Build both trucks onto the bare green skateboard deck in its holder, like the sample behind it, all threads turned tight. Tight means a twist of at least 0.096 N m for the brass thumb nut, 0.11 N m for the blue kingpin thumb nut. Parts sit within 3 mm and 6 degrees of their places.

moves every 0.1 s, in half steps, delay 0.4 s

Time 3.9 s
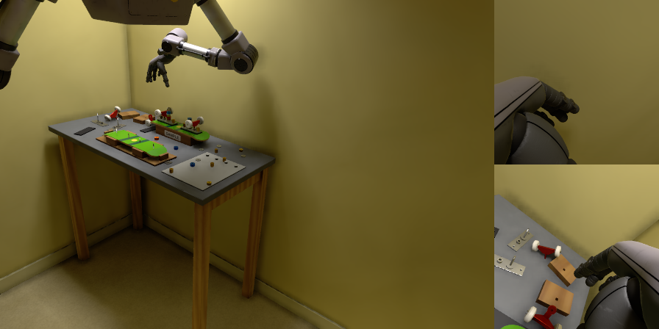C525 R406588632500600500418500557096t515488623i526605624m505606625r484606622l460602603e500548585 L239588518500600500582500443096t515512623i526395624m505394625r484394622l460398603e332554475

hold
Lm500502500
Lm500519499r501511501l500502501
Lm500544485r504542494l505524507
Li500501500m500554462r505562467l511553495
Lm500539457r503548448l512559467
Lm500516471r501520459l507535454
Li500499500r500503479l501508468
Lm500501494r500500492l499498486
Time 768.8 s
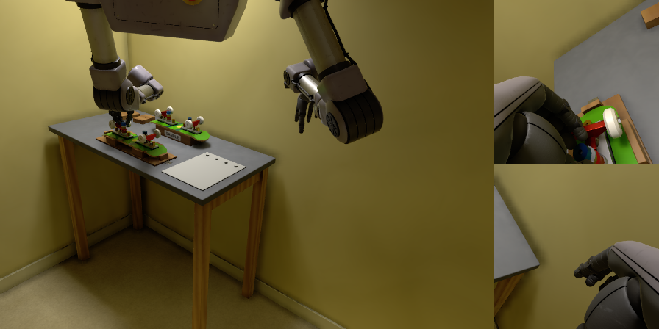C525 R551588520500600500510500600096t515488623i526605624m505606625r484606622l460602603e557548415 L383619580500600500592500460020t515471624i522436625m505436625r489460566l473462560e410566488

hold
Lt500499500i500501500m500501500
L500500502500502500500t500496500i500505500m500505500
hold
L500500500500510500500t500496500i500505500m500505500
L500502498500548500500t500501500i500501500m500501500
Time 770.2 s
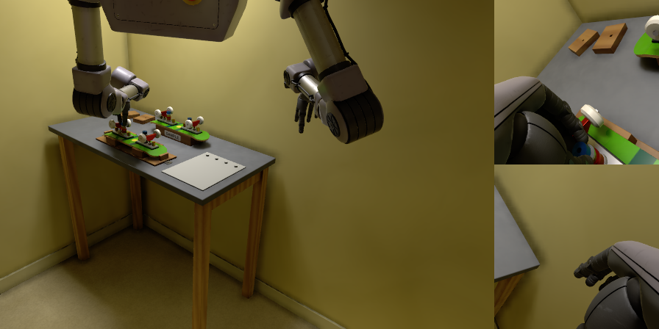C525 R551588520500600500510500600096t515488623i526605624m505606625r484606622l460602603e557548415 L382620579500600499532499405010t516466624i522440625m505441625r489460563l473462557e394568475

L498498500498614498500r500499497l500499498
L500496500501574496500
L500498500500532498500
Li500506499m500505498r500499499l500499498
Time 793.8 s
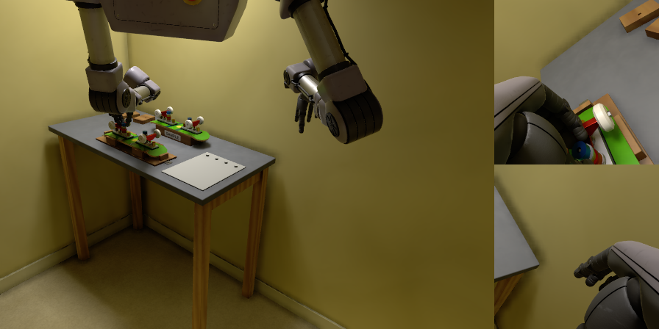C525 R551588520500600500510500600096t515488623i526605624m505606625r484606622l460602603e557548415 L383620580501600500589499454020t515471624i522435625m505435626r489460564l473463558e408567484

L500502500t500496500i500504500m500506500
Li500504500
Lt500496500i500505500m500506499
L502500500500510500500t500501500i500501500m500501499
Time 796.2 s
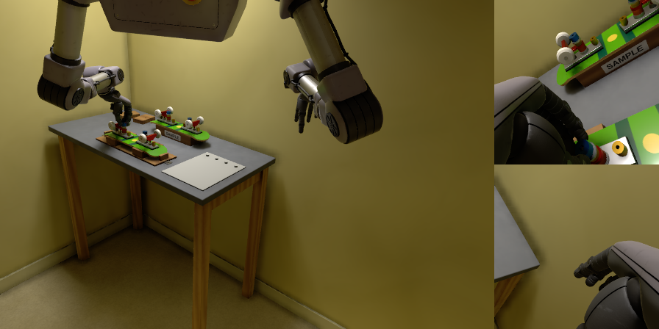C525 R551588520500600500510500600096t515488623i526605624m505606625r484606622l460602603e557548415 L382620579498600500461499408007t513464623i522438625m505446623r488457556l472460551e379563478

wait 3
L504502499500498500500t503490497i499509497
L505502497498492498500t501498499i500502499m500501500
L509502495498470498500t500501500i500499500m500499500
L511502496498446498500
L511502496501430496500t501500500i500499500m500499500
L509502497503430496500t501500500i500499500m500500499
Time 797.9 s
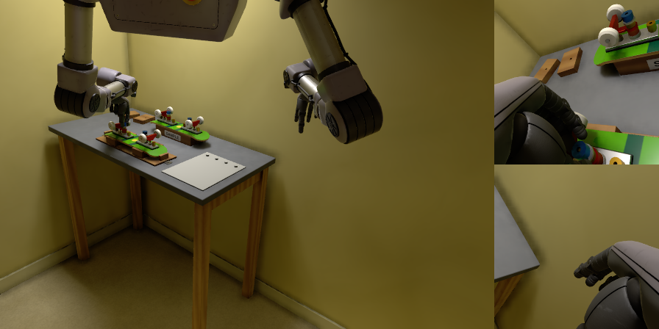C525 R551588520500600500510500600096t515488623i526605624m505606625r484606622l460602603e557548415 L383620579500600500511500401018t513470624i522434626m505439624r488457555l472460551e391567474

Lt500495500i500502499
Lt500499500i500503499
L500502500t501494498i500505499m500503499r500500499l500500499
Lt501489496i499509498m500506498r500500497l500500497
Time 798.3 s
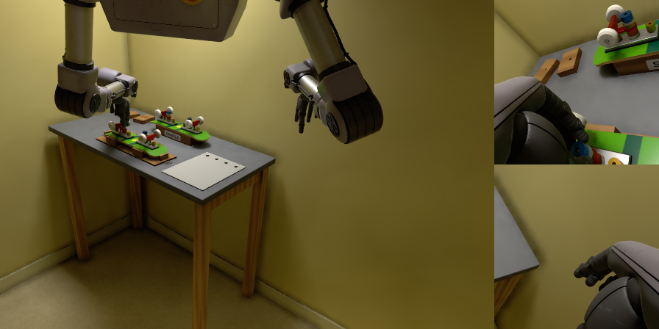C525 R551588520500600500510500600096t515488623i526605624m505606625r484606622l460602603e557548415 L383620579500600500511500401013t515466625i522439626m505437625r489460566l473462559e391567474

Lt501486495i499510497m500507497
Lr500500497l500500498
Lr500500497l500500498
Lt502487495r500500497l500500498
Lr500500497l500500498
hold
Lr500499497l500499498
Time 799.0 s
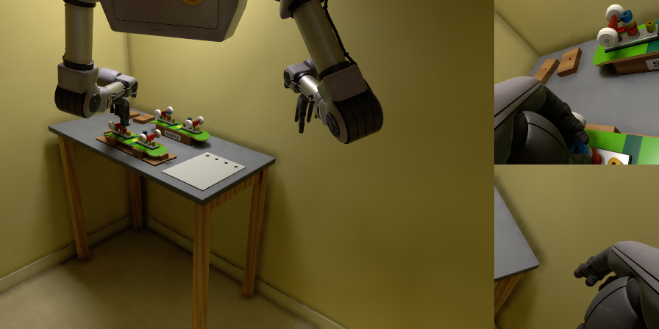C525 R551588520500600500510500600096t515488623i526605624m505606625r484606622l460602603e557548415 L383620579500600500511500401010t515465624i522441626m505439625r489460562l473462556e391567474

hold
hold
Lt503479492i499512495m500509496r500498499l500499499
Lt504472487i499516493m500513494
Lt504471487l500499499
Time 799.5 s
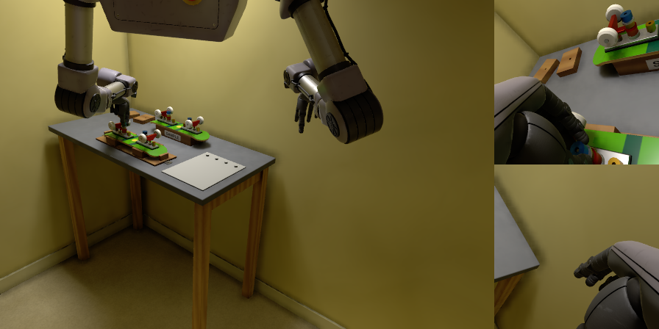C525 R551588520500600500510500600096t515488623i526605624m505606625r484606622l460602603e557548415 L383620579500600500511500401010t515465624i522441626m505439625r488459558l473462553e391567474

Ll500499499
Li499516494
Lr500500499
L500502500
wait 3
L500502500498508500500
L500502498498518500500
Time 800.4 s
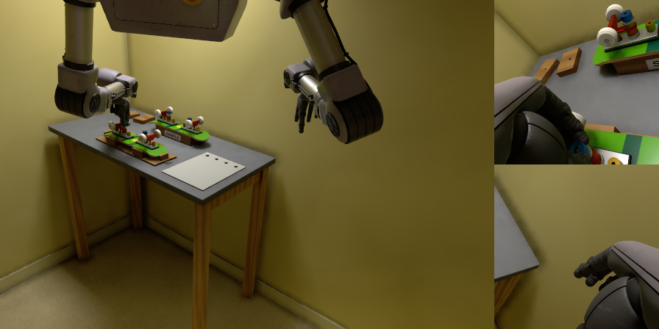C525 R551588520500600500510500600096t515488623i526605624m505606625r484606622l460602603e557548415 L383620579500600500511500401009t514464624i521441625m505439624r488457555l472460551e391567474

L500502498500522500500
L500504498500522500500
L500504498500522500500
L502502498500524500500
L502504498500524500500
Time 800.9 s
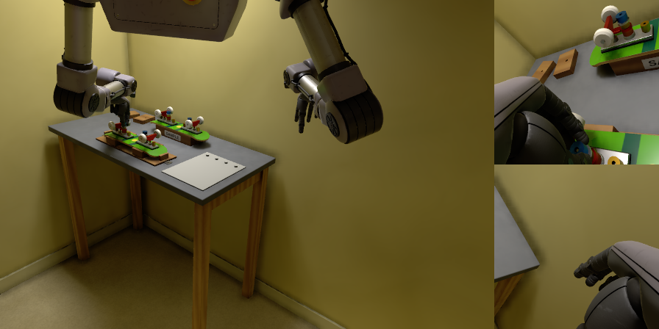C525 R551588520500600500510500600096t515488623i526605624m505606625r484606622l460602603e557548415 L383620579500600500503500400009t515464624i521441625m505439624r488457555l472460551e389567474

L502504498498524500500
L500504498498524498500
L500504498498524498500
L500502498500524500500
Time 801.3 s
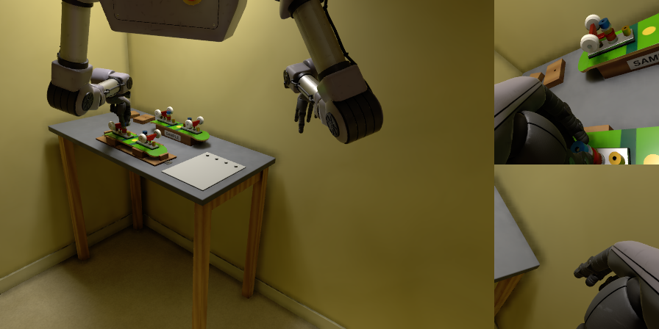C525 R551588520500600500510500600096t515488623i526605624m505606625r484606622l460602603e557548415 L383620579500600500490500401008t517464624i522441626m505439624r488457555l472460551e386566474

L500502498500522500500
L498502500500514500500
Lt500474488i499512495m500514494
hold
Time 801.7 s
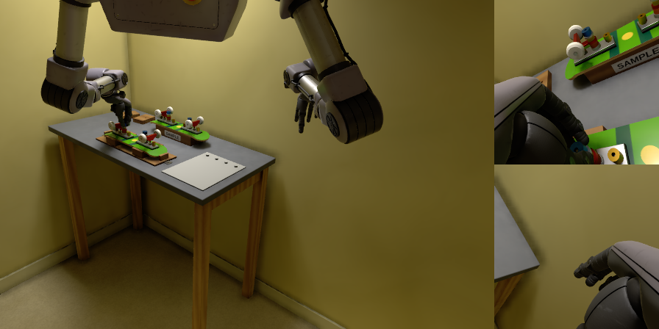C525 R551588520500600500510500600096t515488623i526605624m505606625r484606622l460602603e557548415 L383621579501600500474500404008t517463624i521441625m505440624r488457555l472460551e382565476

hold
hold
hold
hold
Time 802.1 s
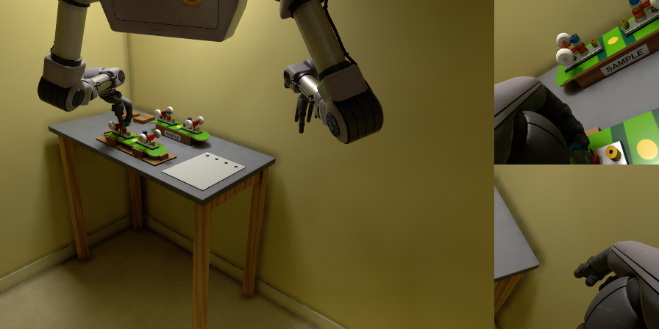C525 R551588520500600500510500600096t515488623i526605624m505606625r484606622l460602603e557548415 L383621579500600500463500407006t517462623i521444625m505439624r488457555l472460551e379564477

hold
L498502500500508500500
L498502500500516500500
L498502502500520500500
L498502502500520502500
L498502502500520502500t499474488i499511495
L498502502500520500500
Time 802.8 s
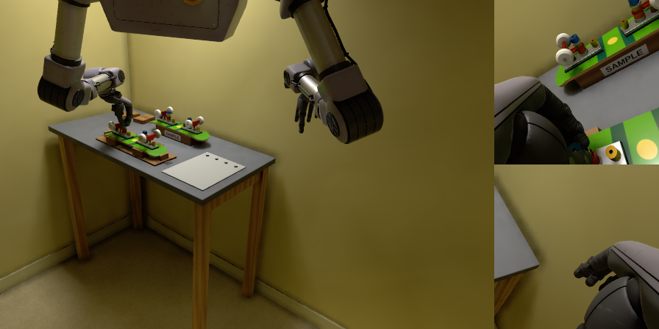C525 R551588520500600500510500600096t515488623i526605624m505606625r484606622l460602603e557548415 L383621579501600500462500408006t517462623i521445625m505439624r488457555l472460551e379564477

L498502502498520500500
L498502502498518500500
L498502502500512500500t497475488i499510496m500515493
Lt498477489i499509496
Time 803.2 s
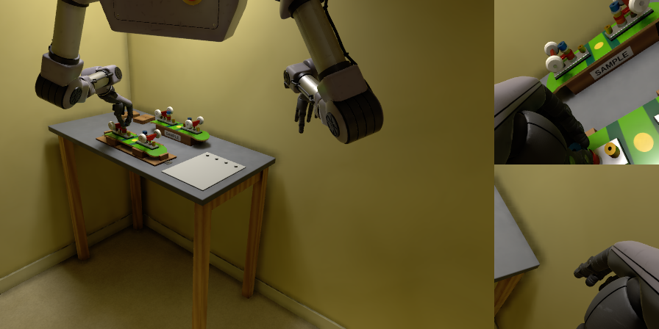C525 R551588520500600500510500600096t515488623i526605624m505606625r484606622l460602603e557548415 L383621578500600500450500414005t517462623i521445624m505439624r488457555l472460551e377563479

hold
hold
hold
L500500502
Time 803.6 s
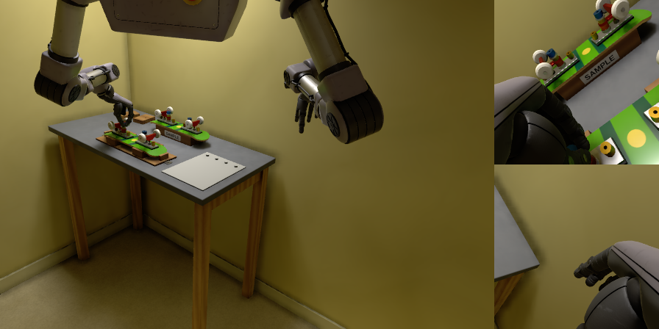C525 R551588520500600500510500600096t515488623i526605624m505606625r484606622l460602603e557548415 L384621578501600500440500420001t516460623i521450622m505438625r488457555l472460551e375562481

hold
hold
hold
Lt500479491i500506497
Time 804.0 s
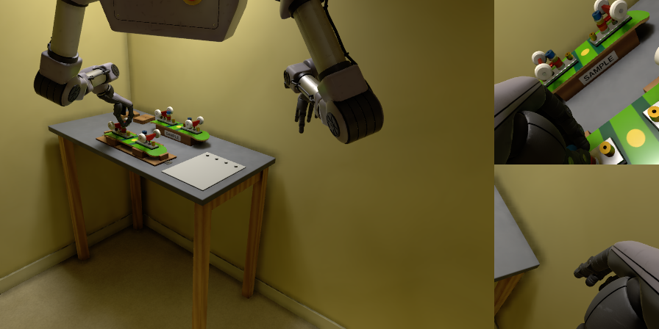C525 R551588520500600500510500600096t515488623i526605624m505606625r484606622l460602603e557548415 L384621578501600500439500421001t516460623i521451622m505438625r488457555l472460551e375561481

Lt500490497i500503499m500507498
Lt500501500i500499500m500500501
L498500502m500499500
Li500499500
Lt499500499i500499500m500499499
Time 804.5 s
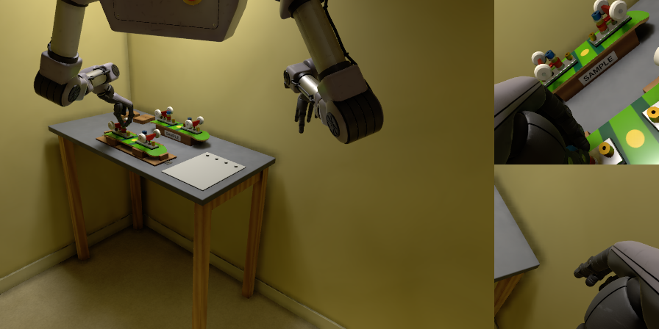C525 R551588520500600500510500600096t515488623i526605624m505606625r484606622l460602603e557548415 L384621578501600500439500421000t515460623i521451622m505439625r488457555l472460551e375562481

Lt499501499i500498500m500498499
Lt499507500i501493501m500495500r500501502l500501501
Lt499509501i501490502m500495500r500501505l500501504
Lt500508501i501490502m500498500r500503506l501502505
Lt500504501i501493501m500501500r500502506l500502505
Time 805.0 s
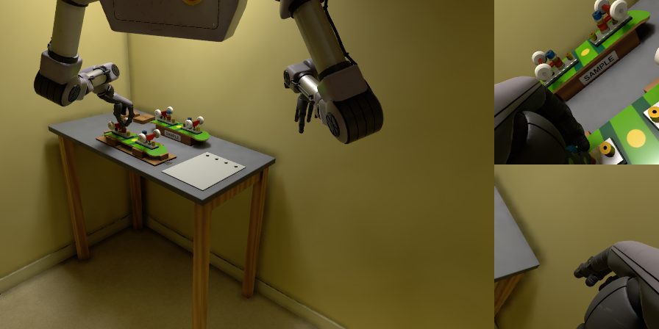C525 R551588520500600500510500600096t515488623i526605624m505606625r484606622l460602603e557548415 L384621578500600500439500420005t515462623i521449622m505436625r488457555l472460551e375562481

Li500496501r500501505l500501504
Lm500502501r500500504
hold
Li500499500l500500501
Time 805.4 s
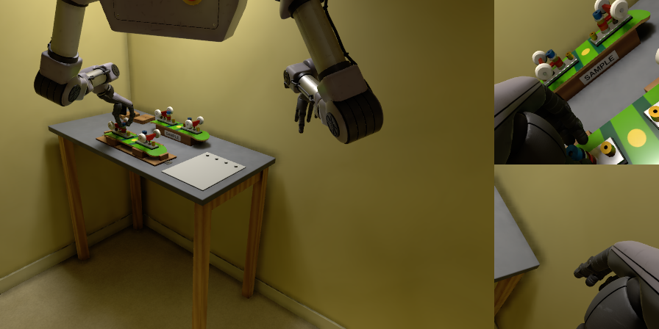C525 R551588520500600500510500600096t515488623i526605624m505606625r484606622l460602603e557548415 L384621578500600500439500420020t514471623i522439624m505432625r488459560l473461555e375562481

hold
hold
Lt501501500i500499500
hold
